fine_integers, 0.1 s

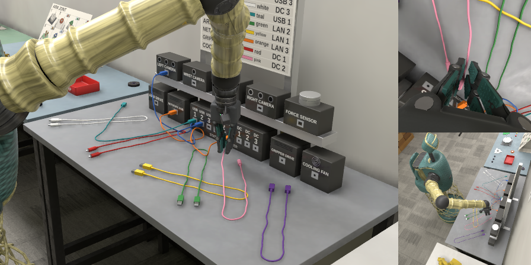R 741 -296 75, 9 4 -100, -42 91 0, 11. Camera -379 -1265 751, 66 64 -39, 70 -71 1
74063,-29628,7460,-6486,29783,280,1111

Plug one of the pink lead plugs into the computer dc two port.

74367,-29075,8016,-2806,30339,114,24
